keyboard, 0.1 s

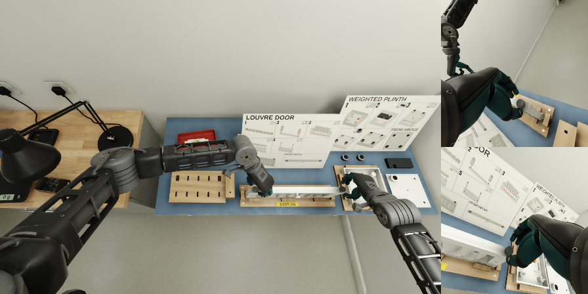R 485 742 142, 1 100 0, 21 0 98, 32, tips 15 23 124, 24 70 125, 6 70 125, -10 40 65. L 138 741 144, -1 100 0, -78 -1 63, 32, tips 15 -23 124, 23 -70 125, 7 -70 126, -10 -41 65. Base. Head 16 67. Camera 1733, 0 92 39, 100 0 0

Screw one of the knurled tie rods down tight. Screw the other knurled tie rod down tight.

R> r1 w1 q7 x1 L> r1 q7 x1
